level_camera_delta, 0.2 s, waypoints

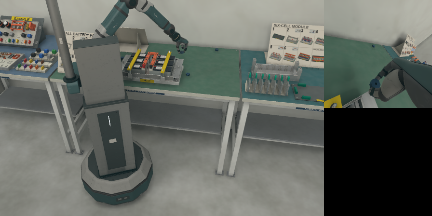R 132 974 1867, -3 100 9, 93 0 38, 12, tips 16 28 124, 16 66 125, 7 45 63. Base. Camera 1947, -1 63 78, 100 1 0

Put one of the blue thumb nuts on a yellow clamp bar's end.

R454484509500499501488t501511497i502489497m500500500 B500500500
